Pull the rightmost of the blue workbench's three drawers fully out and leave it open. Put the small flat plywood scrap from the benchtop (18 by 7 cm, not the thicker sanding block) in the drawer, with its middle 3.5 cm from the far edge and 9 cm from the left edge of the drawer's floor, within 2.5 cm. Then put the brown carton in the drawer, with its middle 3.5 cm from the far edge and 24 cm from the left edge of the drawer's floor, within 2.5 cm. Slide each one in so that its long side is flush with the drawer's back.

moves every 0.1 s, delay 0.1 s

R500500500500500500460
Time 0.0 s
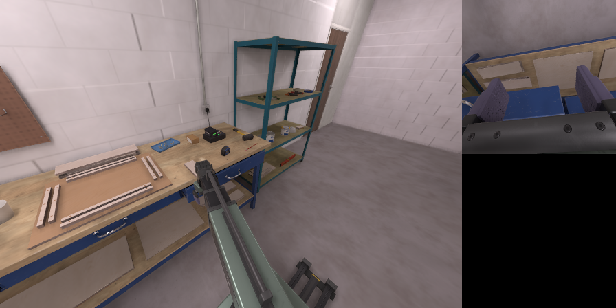C531 R472657396500600500424500435094e482608373

R500500506501503503460
R500499516501509508460
R502499523501512512500
R503498525502513513500
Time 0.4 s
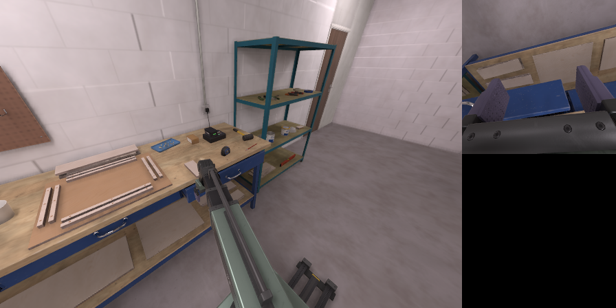C531 R473657403487599502416490446077e486608377

R503497524502513512467
R504495524502513511500
R506495524502513512500
R507494524502513512500
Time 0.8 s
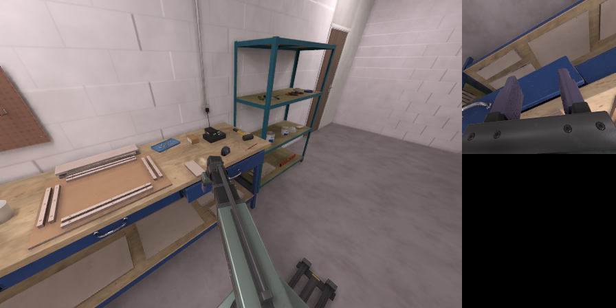C531 R474655413472596508411477461051e494608385

R507493525502514512500
R508492525502514512500
R510492525502513512500
R512491525502513512500
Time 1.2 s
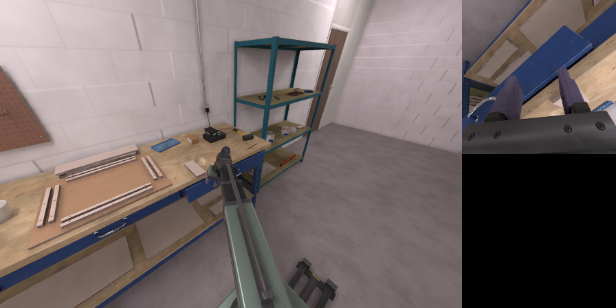C531 R478652424458589518410461480051e503608391

R513491525501513512500
R514490525501513511500
R515490525501514511500
R517489524501514512500
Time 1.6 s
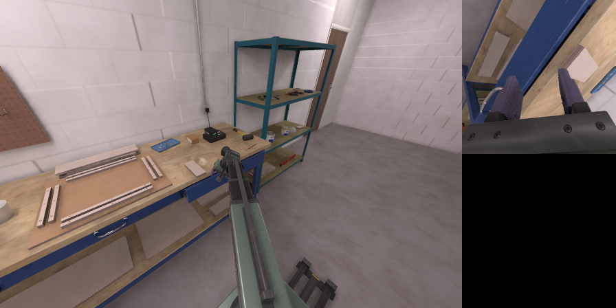C531 R484647435448580529416446497051e512608396

R518488524502513512500
R520488524502513512500
R522488524501513512500
R523487524501513512500
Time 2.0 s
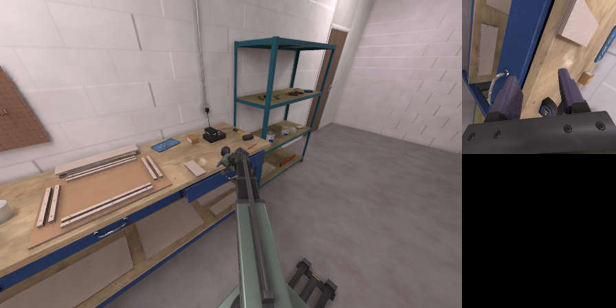C531 R493642446441569541428431513051e522608401

R523487522501513512500
R525487521501513512500
R527486521501513512500
R528486521501513512500
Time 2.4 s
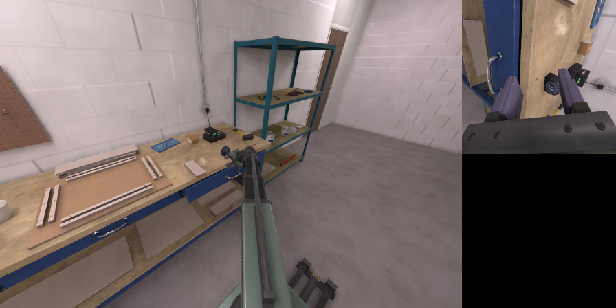C531 R504636456438557554446419525051e532608405

R529486520501513512500
R530486519502513512500
R527488516502511511500
R522490512501508509500
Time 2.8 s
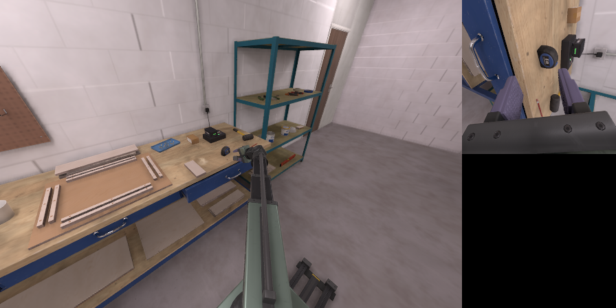C531 R517630464440545566467411531051e543608407

R514494507500505505500
R506497503
hold
hold
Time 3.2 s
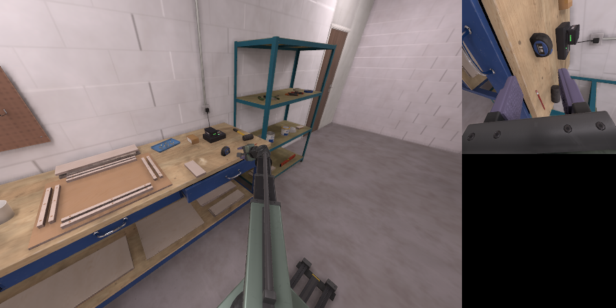C531 R521629466441543569473409533051e545608408

hold
R499501500
R500505500e499505499
R500510500e500511499
R500515500e500516499
R500519500e499519499
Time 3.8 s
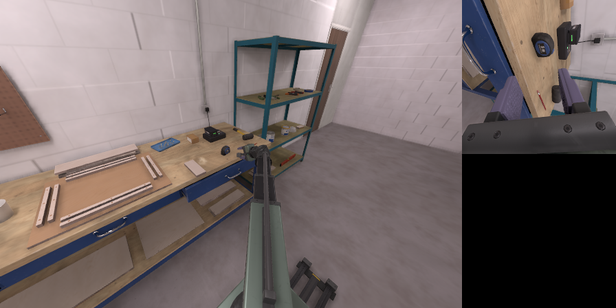C531 R521629466441543569473410533051e545609408

R500523500e499521500
R500527500e499522500
R500526500e499522500
R500525500e499521500
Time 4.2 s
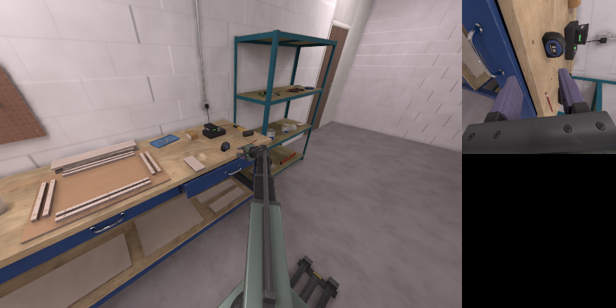C531 R521630466442544568472410534051e545610408

R500525500e499521500
R500525500e499521500
R500524500e500521499
R500524500e500521499
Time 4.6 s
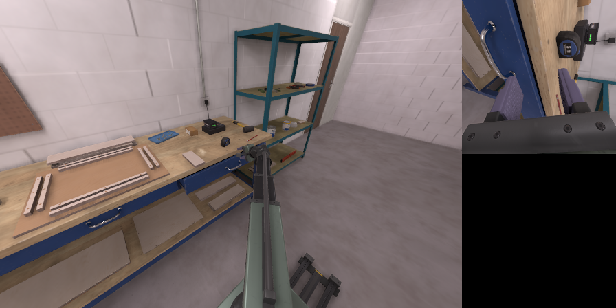C531 R521630466442544568472410534051e545610408

R500524500e500521499
R500525500e499521500
R500525500e499521500
R500524500e500521499
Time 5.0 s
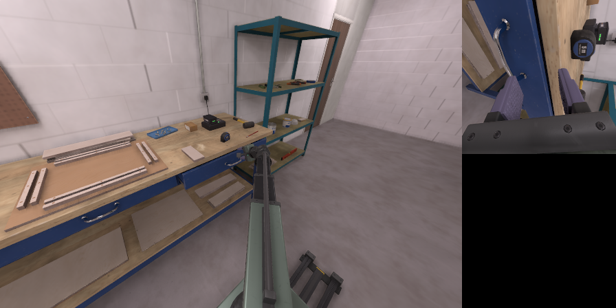C531 R521630466442544568472410534051e545610408

R500525500e500521500
R500524500e500521499
R500524500e500521499
R500525500e500521499
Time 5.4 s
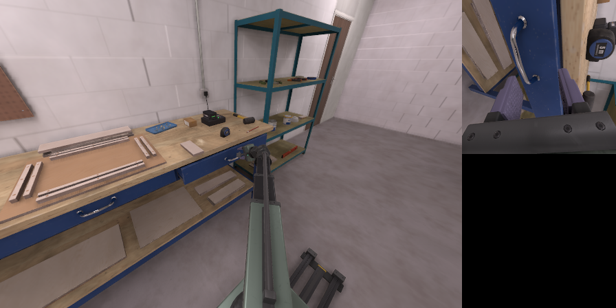C531 R521630466442544568472410534051e545608408

R500524500e500521499
R500524500e500521499
R500523500e500521499
R500520500e500521498
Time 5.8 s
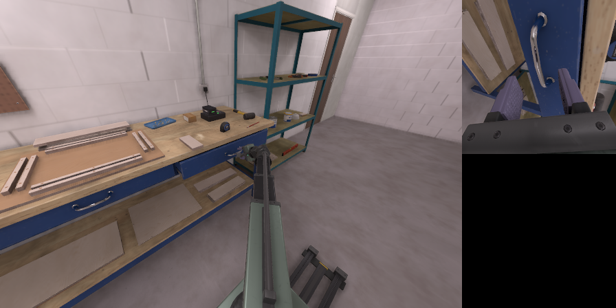C531 R521630466442544568472410534051e545610408

R500515500e501518498
R500510500e500511499
Re500505499
hold
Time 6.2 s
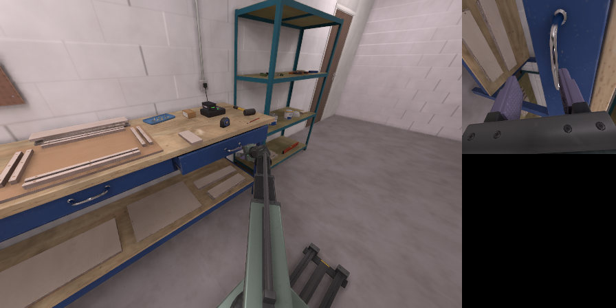C531 R521629466441543569473410533051e545608408

hold
hold
R493500508
R486499517
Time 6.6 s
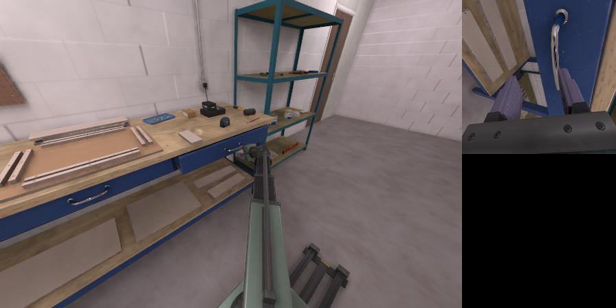C531 R519629469441543569472410533051e544608409

R483499520501500501500
R483499519
R486500516
R490499511
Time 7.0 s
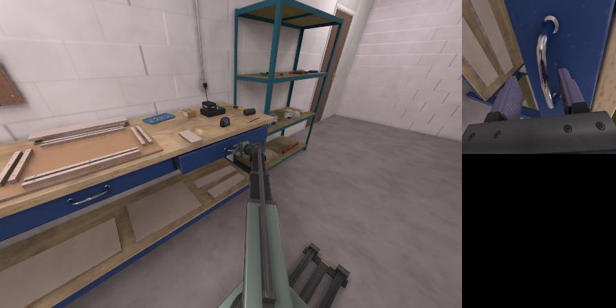C531 R512629476441541569473409532051e539608417

R495499505
R499500502
R500500500500501500460
R500500500500500500460
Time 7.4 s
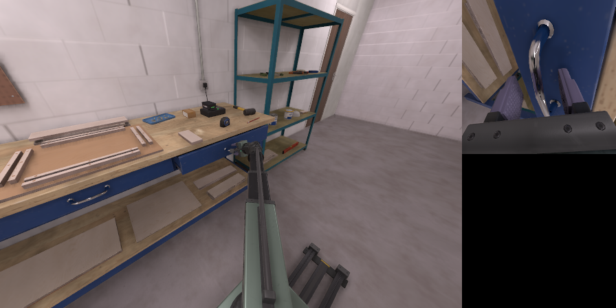C531 R511629477441541570474409532051e537608418

R500500500500500500460
R500500500500500500460
R500500500500500500467
hold
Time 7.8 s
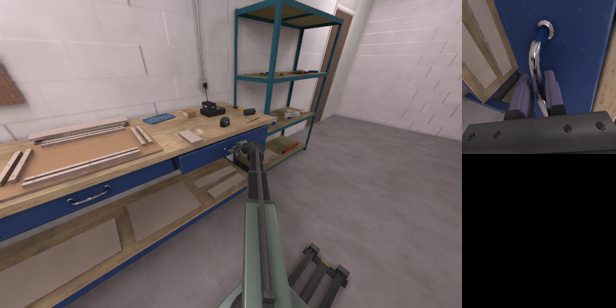C531 R511628477441541570474409532012e537608419

hold
hold
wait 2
R509501491
R518501480
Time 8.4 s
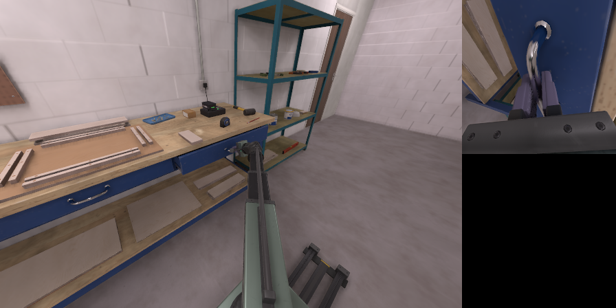C531 R511628477441541570475409532012e538608417

R526502469
R530502464
R533502462
R533502462
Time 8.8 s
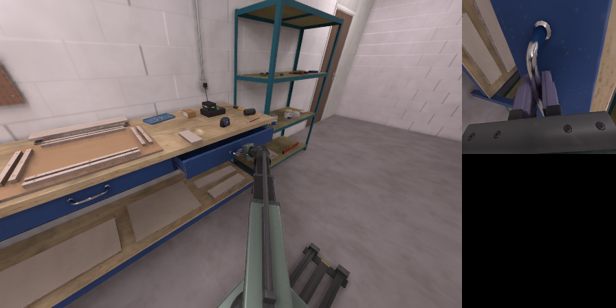C531 R525628461441541570475409532012e549608402

R533502462
R533502463
R533502463
R533502462
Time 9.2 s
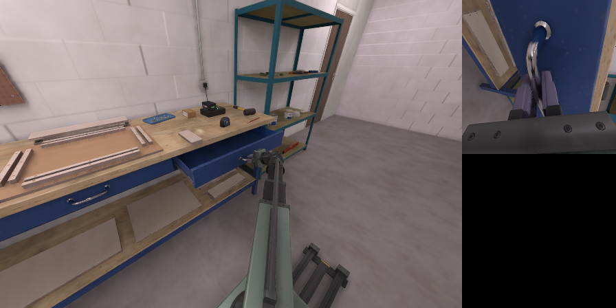C531 R537628446440540569475409532012e561608386

R534502461
R533502462
R533502462
R533502462
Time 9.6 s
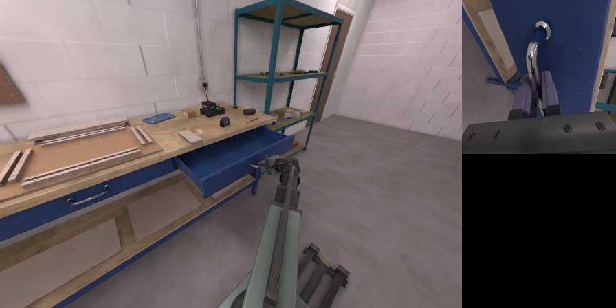C531 R552628428440540569475409532012e572608370

R533502462
R532502464
R529502468
R525502473
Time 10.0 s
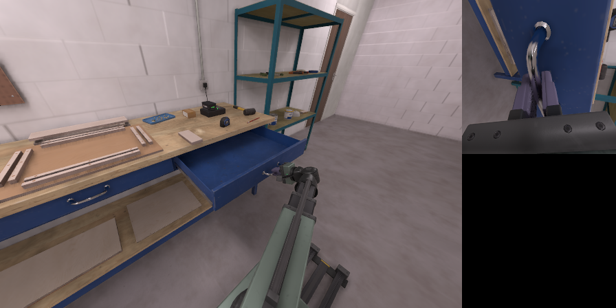C531 R566628411440540569475409532012e582608356

R520502479
R515502484
R511502489
R508502493
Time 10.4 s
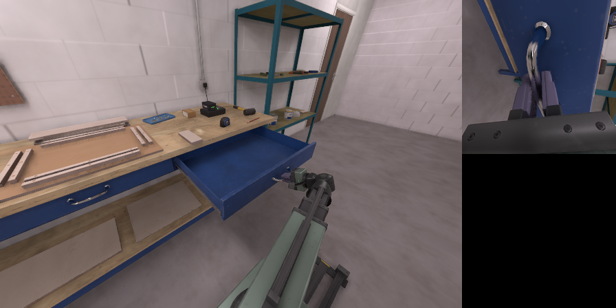C531 R573628402440540569475409532012e587608350

R507502494
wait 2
R507502494501501497540
R507502494501501497540
R507502494501501497540
R507502493501501497540
R506501494501501498540
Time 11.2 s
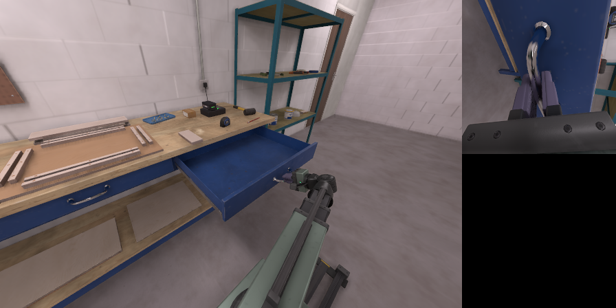C531 R575628402440541569475409532023e588608348

R500501500500500498536
R500501501500500499500
hold
hold
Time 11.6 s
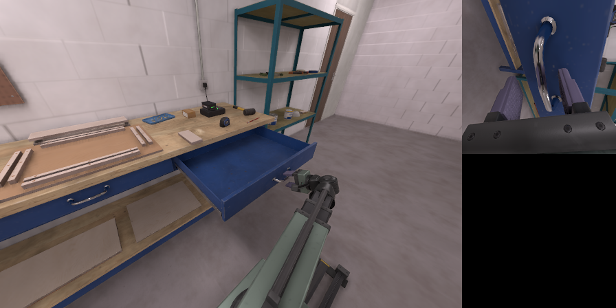C531 R575629401441541569474409532064e588608348

hold
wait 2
R500500499
hold
R502500497
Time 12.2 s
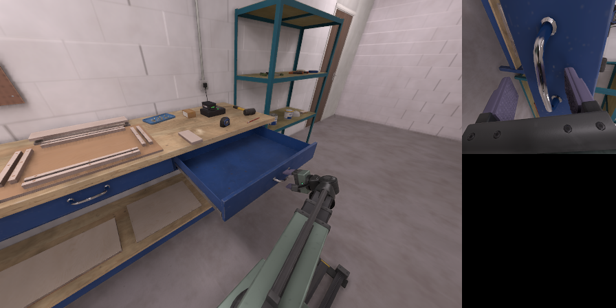C531 R575629401441541570473409532066e588608348

R505500494
R508500491
R509500490
R507500492
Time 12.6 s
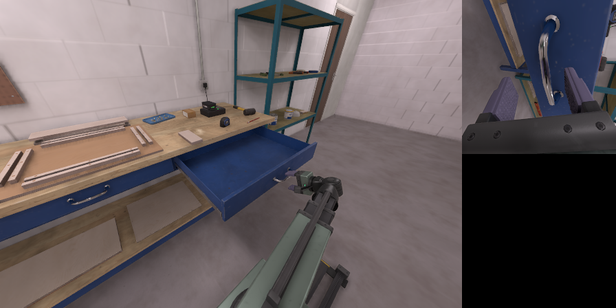C531 R579629397441541570473409532066e590608345

hold
R501500499
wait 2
R500499500
R500496500e500495500
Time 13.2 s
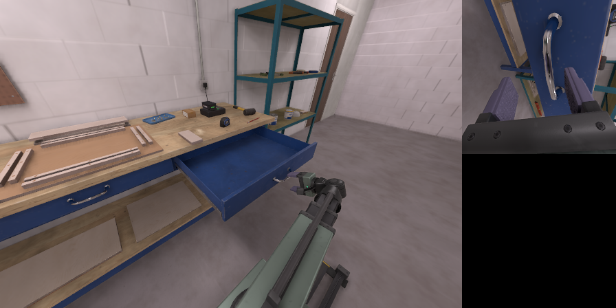C531 R579629396441541570473409532066e591608344

R500491500e500491500
R500486500e500486500
R500481500e500482500
R500478500e500479500
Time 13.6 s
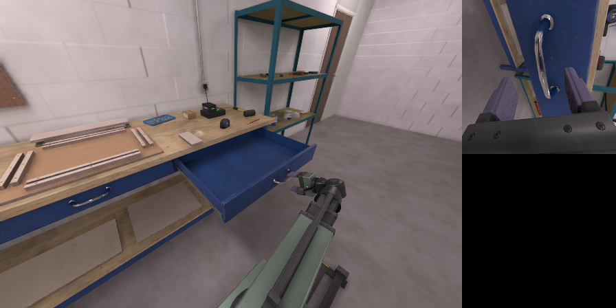C531 R579629396441541570473409532066e591608344

R500474500e500478499
R500472500e500479499
R500473500e500479499
R500474500e500479500
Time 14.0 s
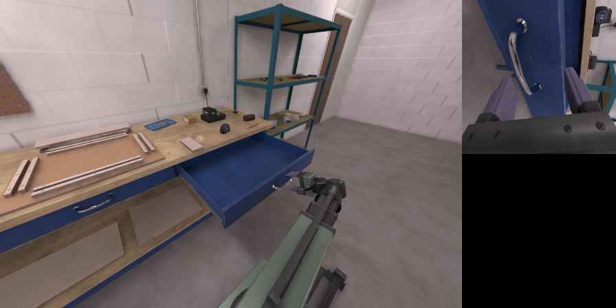C531 R579628396441540570474408531066e591607344

R500475500e500479500
R500476500e500479500
R500476501e500479500
R500476501e500479500
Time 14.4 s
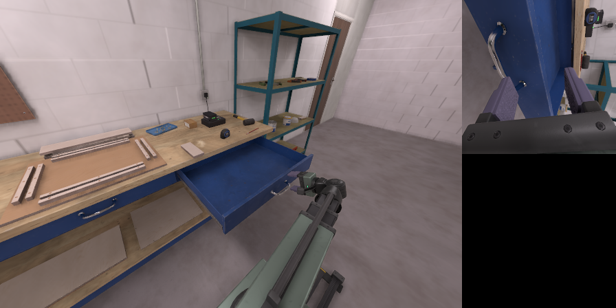C531 R579628396441540570474408531066e591607344

R500476500e500479500
R500474500e500479499
R500474500e500479499
R500475500e500479499
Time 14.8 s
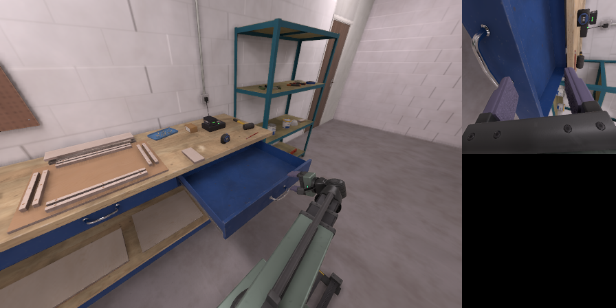C531 R579628396441540570475408530066e591608344

R500476500e499479500
R500476500e499479500
R500475500e500479499
R500476500e500479499
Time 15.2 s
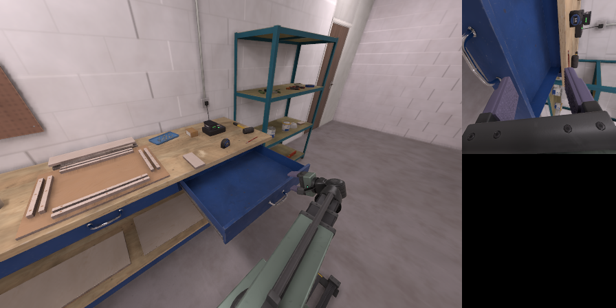C531 R579628396441540570475408531066e591608344

R500475500e500479499
R500476500e499479499
R500476500e499479500
R499478500e499479500
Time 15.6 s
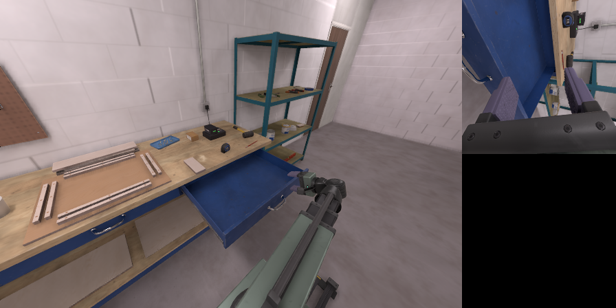C531 R579628396441540570474408531066e591608344

R500482500e499480500
R500488500e500486500
R500494500e500493500
hold
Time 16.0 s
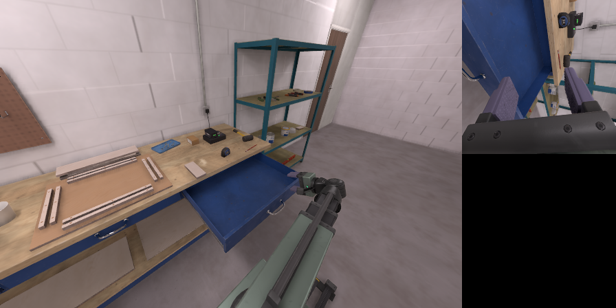C531 R579629396441542569473409532066e591608344

hold
R492499510498502503528
R482498522495504507500
R474498530493505510500
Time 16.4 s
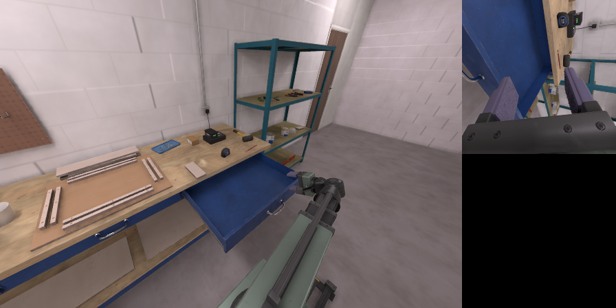C531 R577628399441541570477409534066e588608348

R470497533492506512500
R466497534492506512500
R464497534492507513500
R462496533492507513500
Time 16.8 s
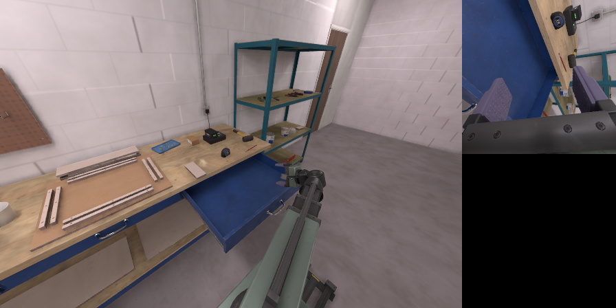C531 R561627416440539570500412548094e577608360

R460496531492506513500
R459497529492506513500
R458497527492506513500
R457496526492506513500
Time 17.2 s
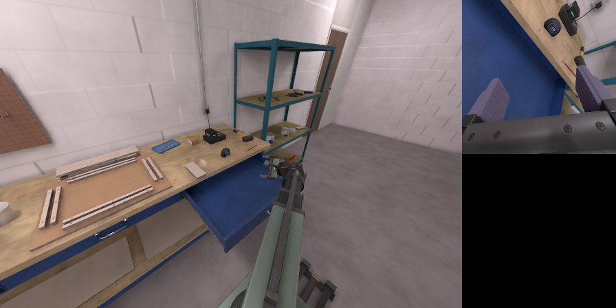C531 R545626428440537571519420557094e563608371

R456496524492506513500
R455497522492506513500
R454497520492505513500
R453497518492505513500
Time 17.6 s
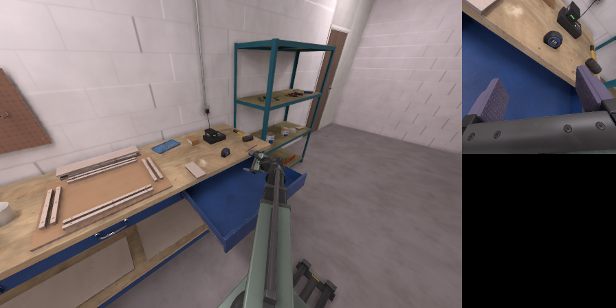C531 R523625439439534572541436565094e547608380

R453497516492505512500
R451497514492505512500
R450496513492505513500
R451496511492505513500
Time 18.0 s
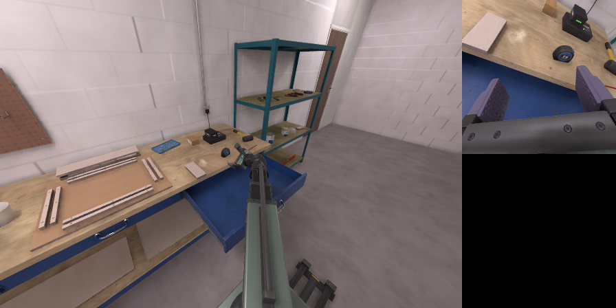C531 R504624445439532572555451568094e530608385

R451497509492505512500
R450497506492504512500
R449497504492504513500
R449496502492504513500
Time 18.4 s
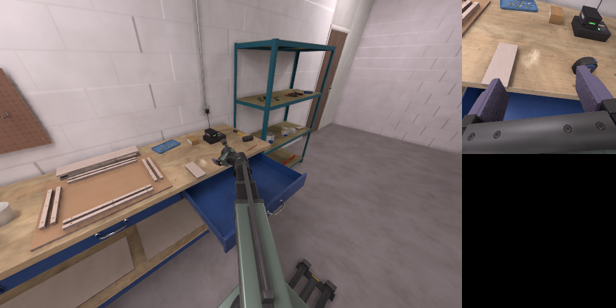C531 R482623448438529573567471568094e512608388

R450497501492504512500
R455497499493504511500
R461497498494503509500
R469498497495502507500
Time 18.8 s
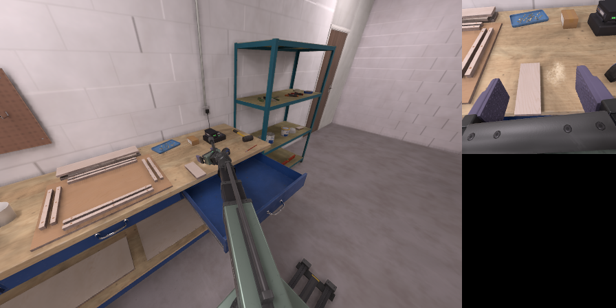C531 R461621449438527574575492566094e495608388

R477498497497501506500
R488499498498501503500
hold
R500500500
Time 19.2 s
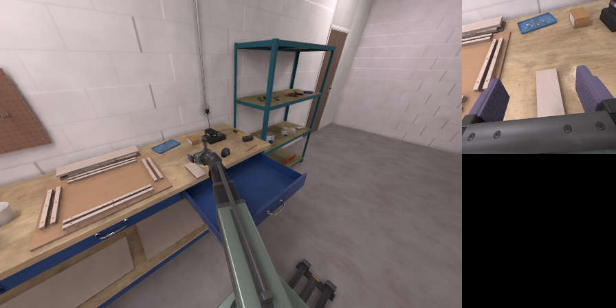C531 R453621448438526574577500564094e490608388

hold
hold
R500503500e501503501
R500509500e501509500
R500516500e501516500
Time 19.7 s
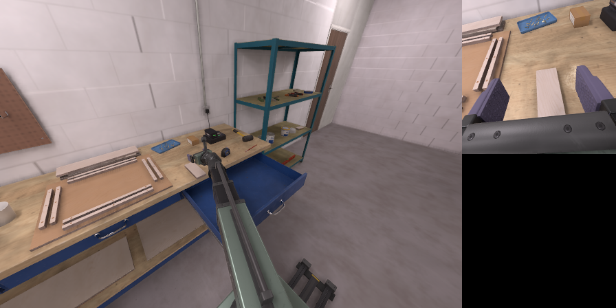C531 R453621448438526574576500564094e490608388

R500522500e501520501
R500526500e500522501
R500527500e500522501
R500526500501500501500e500521501
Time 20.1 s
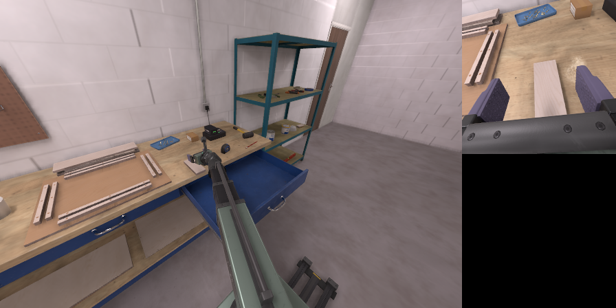C531 R453622448438527574576500564094e490608388

R500525500e500521501
R500524500e500521501
R500525500e500521501
R500525500e500521501
